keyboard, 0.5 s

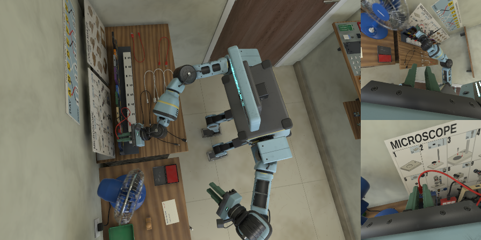R -163 1240 258, -93 34 -12, -12 0 99, 11. L 242 1005 13, -55 53 65, 20 -67 72, 22. Base. Camera 1436, 11 95 28, 99 -11 0

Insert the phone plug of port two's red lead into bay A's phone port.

R> f9 s1 x11
